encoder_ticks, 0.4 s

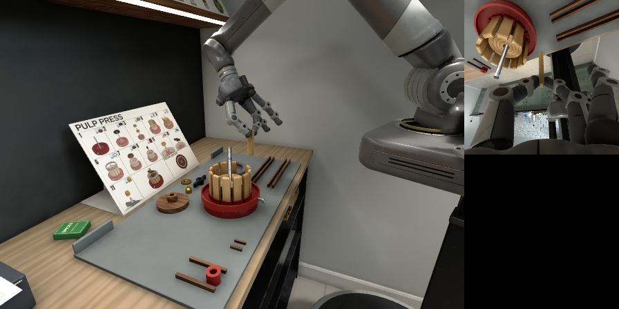R joints -40 37 -23 91 -11 105 70, 461 234 222, -53 -1 -85, -4 -100 4, 3, tips 0 -15 175, 30 95 177, 0 11 178, -30 98 175. Torso joints 797. Base. Camera -89 778 429, 71 -61 -35, -65 -76 -2
1595,2470,1788,3082,1923,3241,2840,3,0,-15,175,30,95,177,0,11,178,-30,98,175,797,0,0,2048

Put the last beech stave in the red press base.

1555,2520,1835,3020,1876,3255,2798,0,0,-3,170,30,95,177,0,-9,167,-30,96,176,798,0,0,2048
